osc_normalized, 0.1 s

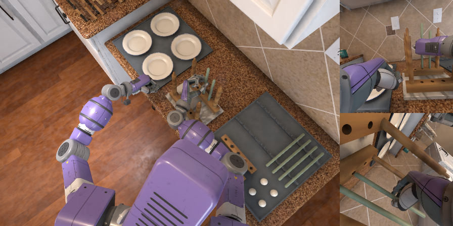R 675 -57 187, 61 -79 2, 79 61 5, 7, tips 14 35 124, 25 57 125, 6 58 125, -11 43 56. L 626 163 111, 7 -57 -82, -88 36 -33, 0, tips 35 -65 102, 21 -42 64, 5 -40 64, -10 -38 59. Base. Camera 192 -50 1118, 31 12 -94, 22 -98 -5

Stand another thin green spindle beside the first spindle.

[0.000, 0.000, -0.010, 0.006, -0.004, -0.001, 1.00, 0.000, 0.000, 0.000, 0.000, 0.000, 0.000, 0.000, 0.000, 0.000, 0.000, 0.000, 0.000, 0.000, 0.000, 0.000, 0.000, 0.000, 0.000, 1.00, 0.000, 0.000, 0.000, 0.000, 0.000, 0.000, 0.000, 0.000, 0.000, 0.000, 0.000, 0.000, 0.000, 0.000, 0.000]
